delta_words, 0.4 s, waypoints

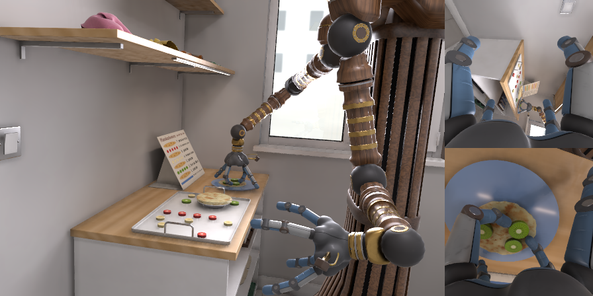R 95 491 1894, 0 100 0, -69 0 -73, 48, tips 0 -34 163, 146 0 157, 0 34 163, -146 0 158. L 152 368 844, -83 25 49, -51 -68 -53, 195, tips 0 110 179, 110 0 179, 0 -110 179, -110 0 179. Base. Camera 512, 1 16 99, 100 -5 0

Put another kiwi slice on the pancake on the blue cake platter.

R up 26 near 22 tipaway 1 ccw 5 tipleft 1 open 1t500500501i499500500m500500500r500500500 L right 0 tipaway 0m500500500 B500500500
